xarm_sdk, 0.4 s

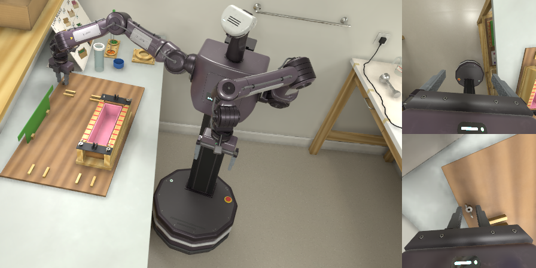R 39 -807 32, 0 0 -100, 10 100 0, 32. L 509 52 328, 0 0 -100, 0 -100 0, 110. Base. Camera 1394 86 1280, -72 -8 -69, -27 95 17
right.set_servo_cartesian([38.7, -806.9, 32.2, -180.0, 0.0, 174.5])
right.set_gripper_position(249)
left.set_servo_cartesian([509.4, 52.2, 327.8, -179.9, 0.1, 0.0])
left.set_gripper_position(850)
base.move(0.0, 0.0, 0.0)

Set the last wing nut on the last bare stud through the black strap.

right.set_servo_cartesian([38.8, -807.1, 27.1, -179.9, 0.2, 174.4])
left.set_servo_cartesian([509.3, 52.4, 327.9, -179.9, 0.2, 0.0])
base.move(0.0, 0.1, 0.0)
